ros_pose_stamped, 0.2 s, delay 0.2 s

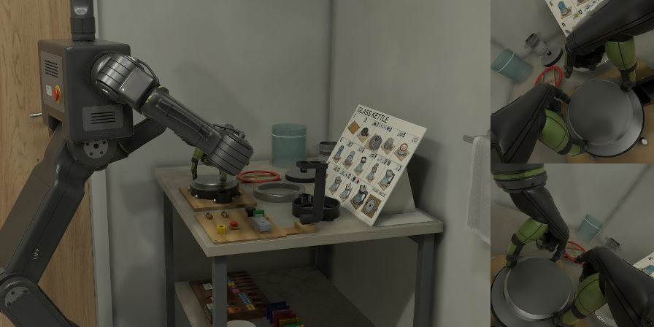R 456 -9 70, 13 33 -94, 72 61 32, 70, tips 15 -11 122, 15 104 124, 6 44 74, -10 40 66, -22 39 59. L 422 67 54, -3 -6 -100, -100 9 2, 50, tips 14 -3 124, 14 -91 126, 6 -44 67, -10 -42 59, -21 -41 54. Base. Camera -569 -1844 623, 49 84 -24, 86 -51 0
right_pose: {position: {x: 0.4561, y: -0.0092, z: 0.0700}, orientation: {x: -0.401, y: -0.898, z: -0.180, w: 0.007}}
right_gripper: {position: 0.0696}
right_thumb: {thumb_x: 0.0149, thumb_y: -0.0106, thumb_z: 0.1222}
right_index: {index_x: 0.0151, index_y: 0.1042, index_z: 0.1242}
right_middle: {middle_x: 0.0060, middle_y: 0.0439, middle_z: 0.0744}
right_ring: {ring_x: -0.0096, ring_y: 0.0402, ring_z: 0.0662}
right_little: {little_x: -0.0215, little_y: 0.0390, little_z: 0.0591}
left_pose: {position: {x: 0.4220, y: 0.0669, z: 0.0541}, orientation: {x: 0.674, y: -0.738, z: 0.014, w: 0.030}}
left_gripper: {position: 0.0499}
left_thumb: {thumb_x: 0.0140, thumb_y: -0.0027, thumb_z: 0.1241}
left_index: {index_x: 0.0138, index_y: -0.0912, index_z: 0.1255}
left_middle: {middle_x: 0.0063, middle_y: -0.0440, middle_z: 0.0665}
left_ring: {ring_x: -0.0100, ring_y: -0.0420, ring_z: 0.0594}
left_little: {little_x: -0.0213, little_y: -0.0407, little_z: 0.0536}
base: {forward: 0.0000, left: 0.0000, turn_left: 0.000}

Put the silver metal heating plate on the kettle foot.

right_pose: {position: {x: 0.4573, y: -0.0087, z: 0.0690}, orientation: {x: -0.402, y: -0.897, z: -0.180, w: 0.016}}
right_gripper: {position: 0.0671}
right_thumb: {thumb_x: 0.0191, thumb_y: -0.0073, thumb_z: 0.1231}
right_index: {index_x: 0.0151, index_y: 0.1059, index_z: 0.1235}
right_middle: {middle_x: 0.0057, middle_y: 0.0433, middle_z: 0.0735}
right_ring: {ring_x: -0.0096, ring_y: 0.0402, ring_z: 0.0663}
right_little: {little_x: -0.0213, little_y: 0.0389, little_z: 0.0583}
left_pose: {position: {x: 0.4232, y: 0.0654, z: 0.0532}, orientation: {x: 0.674, y: -0.738, z: 0.005, w: 0.033}}
left_gripper: {position: 0.0350}
left_thumb: {thumb_x: 0.0164, thumb_y: -0.0074, thumb_z: 0.1245}
left_index: {index_x: 0.0148, index_y: -0.0882, index_z: 0.1255}
left_middle: {middle_x: 0.0063, middle_y: -0.0440, middle_z: 0.0667}
left_ring: {ring_x: -0.0101, ring_y: -0.0420, ring_z: 0.0595}
left_little: {little_x: -0.0216, little_y: -0.0405, little_z: 0.0528}
base: {forward: -0.0001, left: 0.0000, turn_left: 0.000}
